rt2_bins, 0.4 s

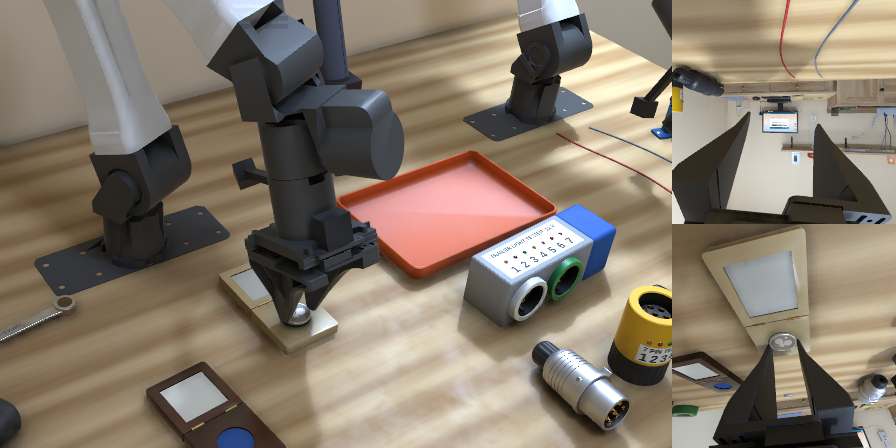R 246 -221 886, 34 1 -94, -2 100 1, 29. L 359 300 960, 85 -10 -52, 22 96 17, 75. Camera 784 -625 1487, -62 51 -60, 59 81 8

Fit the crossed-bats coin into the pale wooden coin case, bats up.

0 128 128 127 128 127 128 105 128 128 128 128 128 128 0
